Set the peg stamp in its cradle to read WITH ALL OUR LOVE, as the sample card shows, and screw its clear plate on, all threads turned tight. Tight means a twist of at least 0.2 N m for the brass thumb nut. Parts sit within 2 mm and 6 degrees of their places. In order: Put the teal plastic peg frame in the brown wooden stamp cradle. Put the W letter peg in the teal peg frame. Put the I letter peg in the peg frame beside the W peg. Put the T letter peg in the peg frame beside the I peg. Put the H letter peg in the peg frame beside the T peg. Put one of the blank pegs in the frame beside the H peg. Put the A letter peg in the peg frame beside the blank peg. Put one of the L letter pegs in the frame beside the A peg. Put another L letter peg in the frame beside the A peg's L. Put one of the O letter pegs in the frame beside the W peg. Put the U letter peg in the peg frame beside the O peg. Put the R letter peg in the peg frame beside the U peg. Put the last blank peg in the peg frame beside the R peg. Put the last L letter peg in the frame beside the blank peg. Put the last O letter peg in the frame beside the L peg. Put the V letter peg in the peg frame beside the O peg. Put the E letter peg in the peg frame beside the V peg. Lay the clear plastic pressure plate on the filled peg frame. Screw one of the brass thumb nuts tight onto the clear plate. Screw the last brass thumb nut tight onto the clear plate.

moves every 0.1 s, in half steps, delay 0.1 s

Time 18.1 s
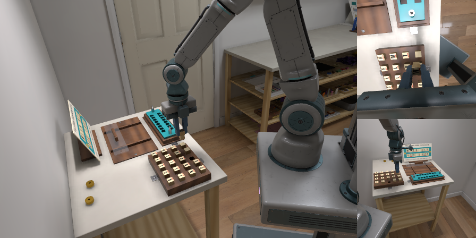C531 R491629442500600500591500541018e553511427

R444500591
R446502589
R448510585
R454518575
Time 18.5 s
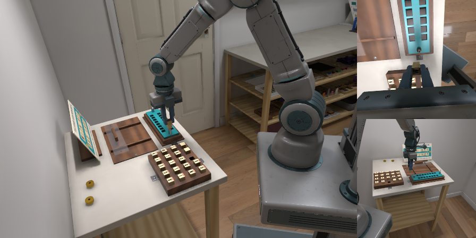C531 R479629462500600500591500541018e543517436

R471530549
R488534520
R498522504
R500508500500500500500
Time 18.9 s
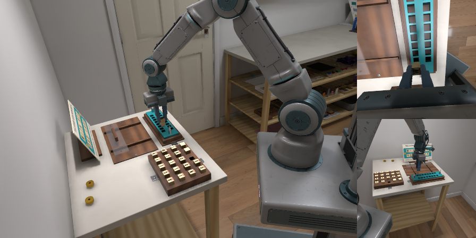C531 R472635473500600500591500541018e536523444

hold
hold
R500516498
R500530498
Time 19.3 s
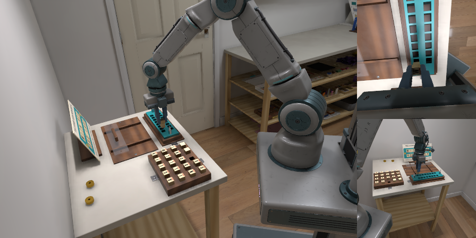C531 R472636473500600500591500541018e535524444

R498534500
R498528500
R500526500
R502526500500500502510
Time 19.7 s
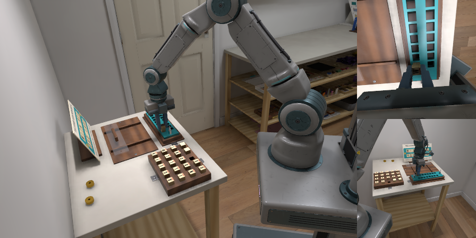C531 R472643473500600500591500541018e532527446

R500516500500500502508
hold
hold
R500496500
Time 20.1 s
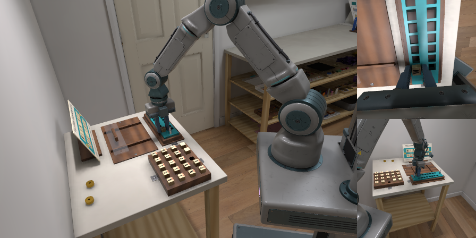C531 R472646473499600500591501541026e531528447

R500476500
R502454496
R509450472
R517460444
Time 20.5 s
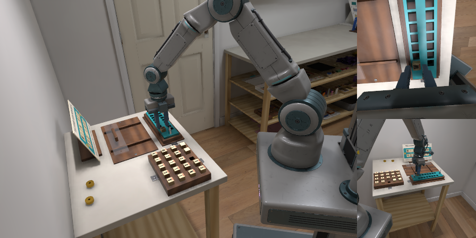C531 R472640472499600500591501541026e534526445

R520478420
R524492407
R526500403500500498500
R526500403
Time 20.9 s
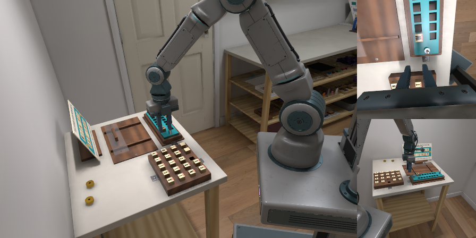C531 R476636457499600500591501541026e539519436

R528500403
R528498403
R528498403
R526500403500500500503
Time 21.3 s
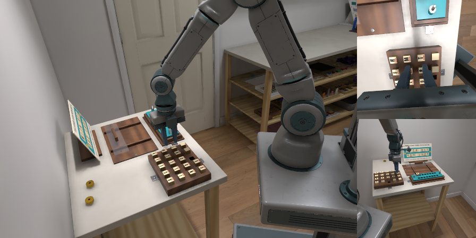C531 R482636433499600500591500541026e543515427

R526500403
R526500403
R526506407
R524514417
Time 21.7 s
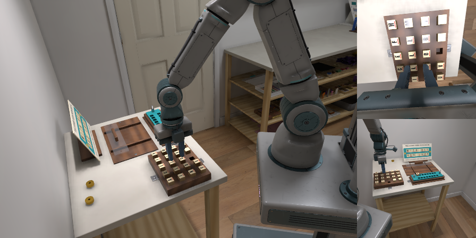C531 R487636414499600501591500541029e547512419

R515522446
R507528474
R502520492
hold
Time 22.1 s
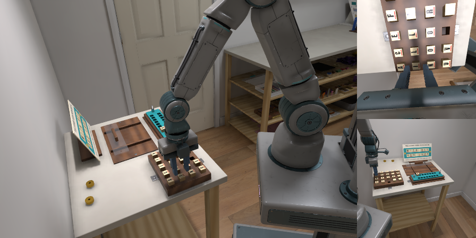C531 R491641402499600500591500541029e545513415

hold
hold
R500516500e488506492
R500530498
R498530498
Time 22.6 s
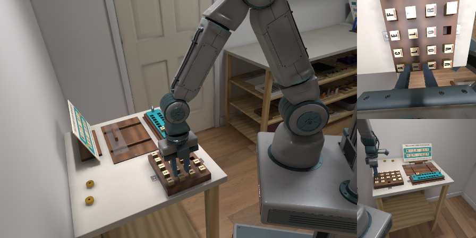C531 R491642402499600500591501541029e543514414

R500520500
R500510500
hold
hold
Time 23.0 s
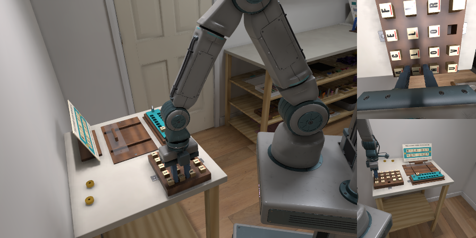C531 R490647401499600500591500541029e539516413

R500500500500500500471
hold
R500500500
hold
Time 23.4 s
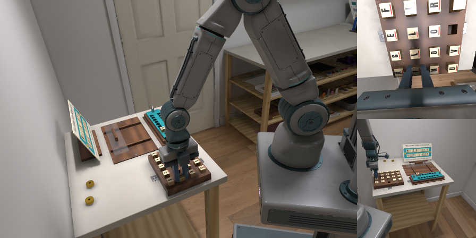C531 R490647401499600500591500541018e539516413

R500496500
R500484500
R500468500
R500446502
R498430508
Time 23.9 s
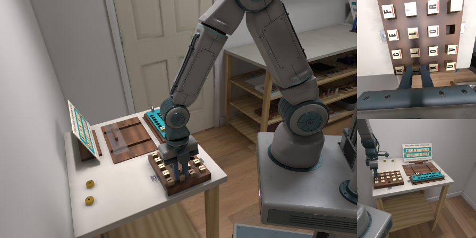C531 R490644401499600500591500541018e542515414

R491434534
R481448564
R474472589
R470492601
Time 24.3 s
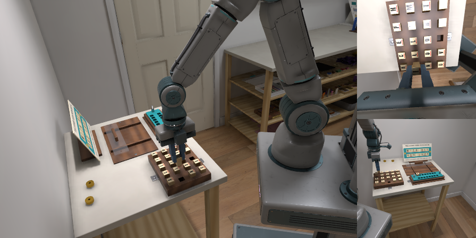C531 R489631406499600500591501541018e551511416

R470500605
R470502605
R470500603
R470500603
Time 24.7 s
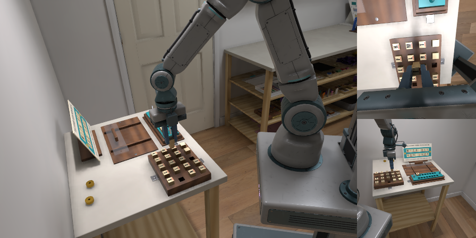C531 R482629431500600500591500541018e548512424

R472500605
R472500605
R470502603
R470502603e471528541
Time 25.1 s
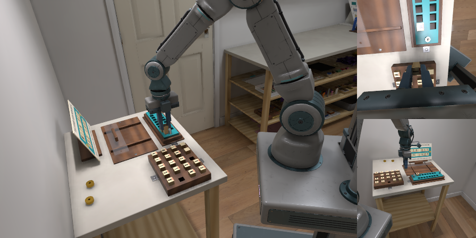C531 R476629453500600500591500541018e543516433

R472508599e469530543
R476516589e469532545
R483530558e473528533
R492536524
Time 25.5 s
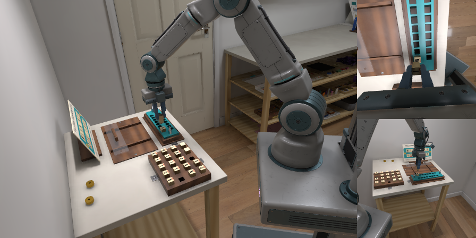C531 R471631475500600500591500541018e536523443

R498524504
hold
hold
hold
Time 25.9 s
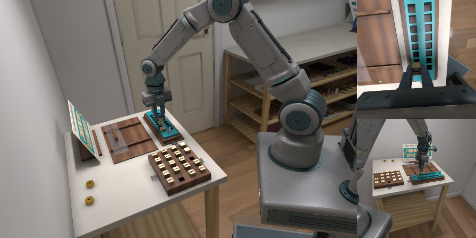C531 R470636478500600501591500541018e533526445

R500516498
R500532498
R500536500
R500528500
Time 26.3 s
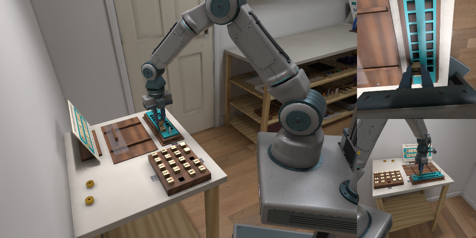C531 R470640478500600500591500541018e532527446

R502526500
R500526500500500502510
R500516500500500500508
hold
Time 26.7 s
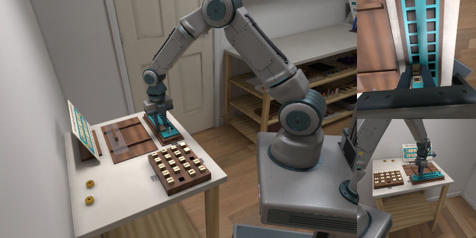C531 R470645478499600501591500541023e530529448

R500500500
R500496502
R500476500
R502456496
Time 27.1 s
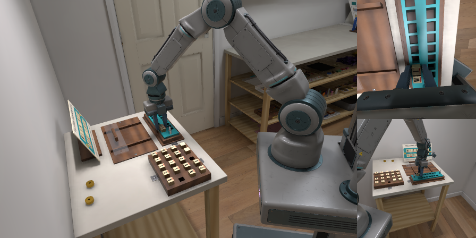C531 R470645478500600500591500541026e529530448

R509450474
R519458448
R526476423
R532492409
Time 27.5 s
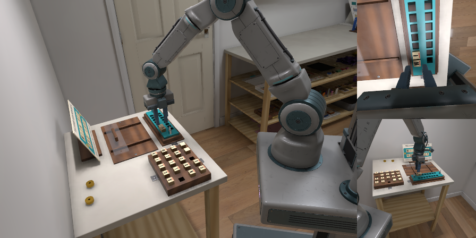C531 R473636470500600501591500541026e535524443

R536500407
R534500407498500500503
R532506411
R530514419
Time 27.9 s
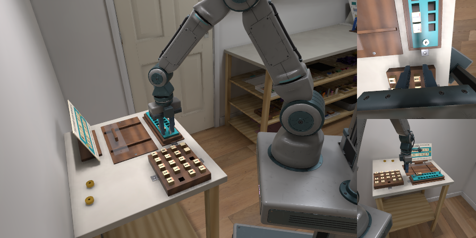C531 R480636450499600500591501541029e541517433

R521522446
R509528474
R504520494
hold
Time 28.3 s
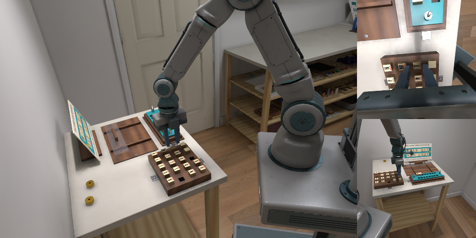C531 R483641440499600500591501541029e541516429

R500500500
hold
hold
hold
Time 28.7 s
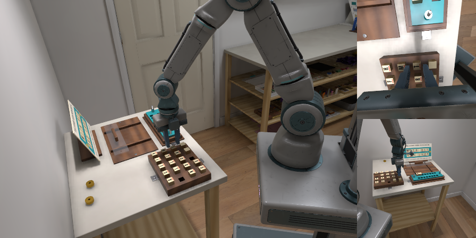C531 R483641440499600500591501541029e541517429

R502514500
R500530502502500500500
R500530502
R500520500
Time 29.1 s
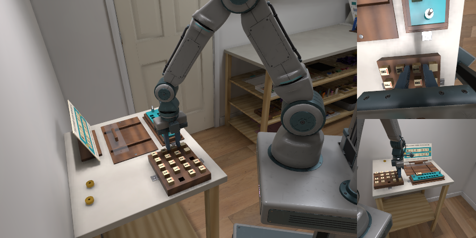C531 R483645440500600500591500541029e539518430

R502510500
hold
hold
R500500500500500500471
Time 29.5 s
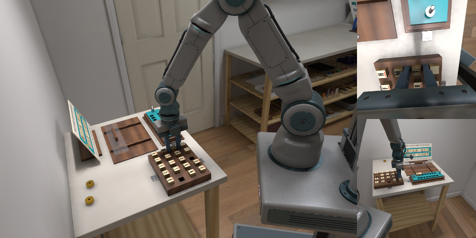C531 R483647440499600501591500541029e537519430

hold
hold
hold
R500496500
R500484500
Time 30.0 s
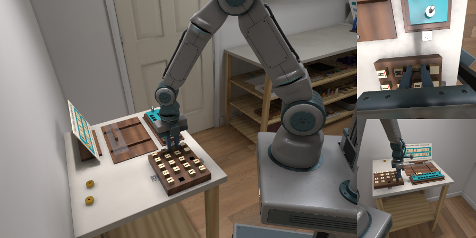C531 R483647440499600501591500541018e537519430

R500468500
R500444500
R498428506
R487434534e530486495
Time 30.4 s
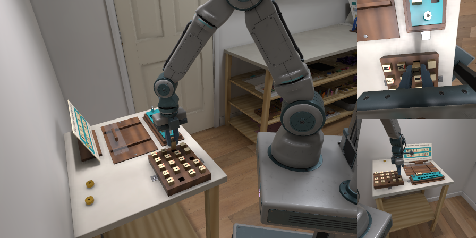C531 R483638440499600501591500541018e541516429

R473450567e506500512
R464474591
R462492601
R460502603
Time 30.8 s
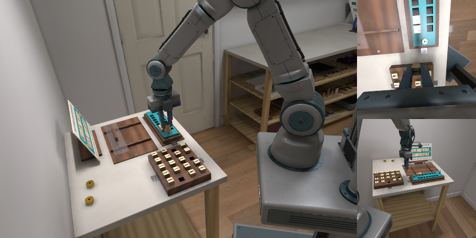C531 R478629455500600500591500541018e544515431

R460504603
R462508599500500502500
R466516589
R477528558
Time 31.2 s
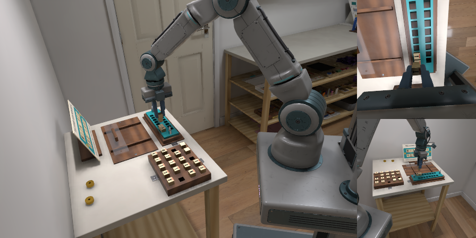C531 R471630475500600500591500541018e536523443

R491536526
R498524504
R500508500
hold
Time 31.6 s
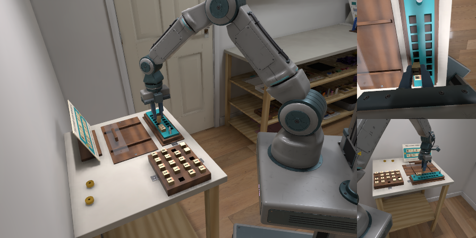C531 R468636483499600500591501541018e532528448

hold
R500516498
R500532498
R500536500
R500528500
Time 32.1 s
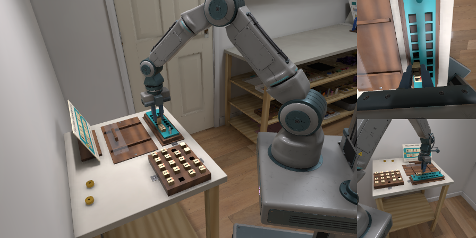C531 R468638483499600500591501541018e531529449

R502526500
R500526500500500500510
R500516500500500500508
R500502500
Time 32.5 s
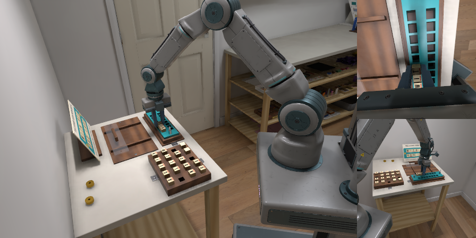C531 R468645483499600500591500541028e528532450

R500476500
R500456496
R499450472
R499458444e513470458
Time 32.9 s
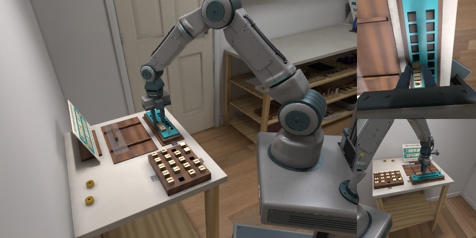C531 R468641483499600500591501541026e530530449

R498476420
R498492406
R498500402
R498500402
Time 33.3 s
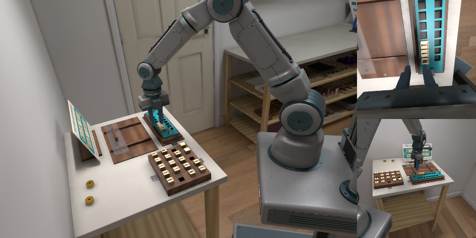C531 R467636467499600500591501541026e532524440

R500500400
R500500402
R498506406500500498500
R498514416
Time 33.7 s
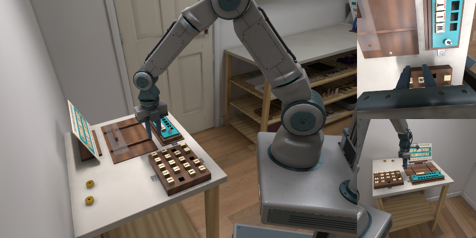C531 R467636445499600500591501541026e533521431

R499524444
R499526474
R500518492
hold
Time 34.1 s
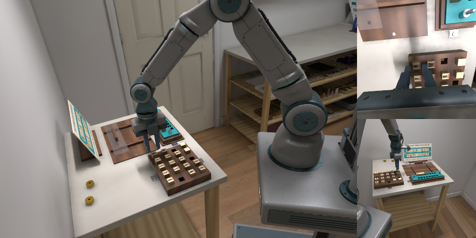C531 R466640433500600501591500541026e530522426

hold
hold
R500516500
R502530500
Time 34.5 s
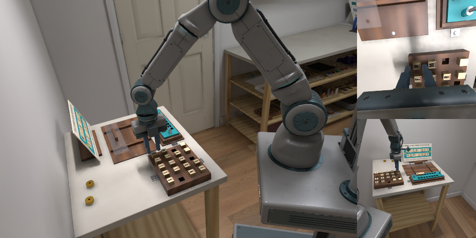C531 R466641432500600500591500541026e530522426

R502530500
R500520500
R500510500
hold
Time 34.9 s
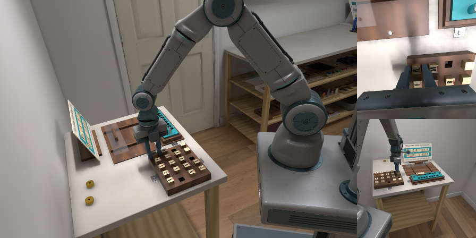C531 R466647432500600500591500541026e527525427

hold
R500498500500500500474
hold
hold
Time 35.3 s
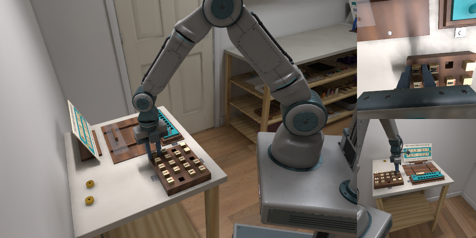C531 R466647432500600500591500541018e527525427

hold
R500498502
R500484502
R500468500
R500446500
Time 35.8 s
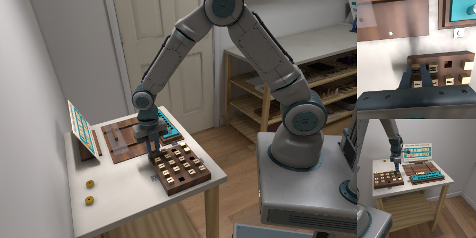C531 R466645432500600500591500541018e528524427

R500432506
R501434534
R497450568e524488515
R496474592e509500526
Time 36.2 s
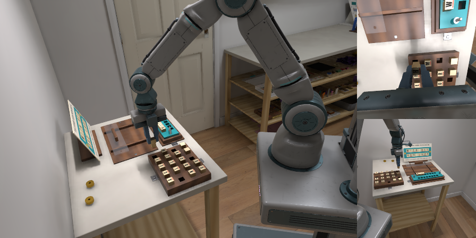C531 R466631437500600501591500541018e535519427

R496492604500500500500
R496500608
R498500608
R498500606
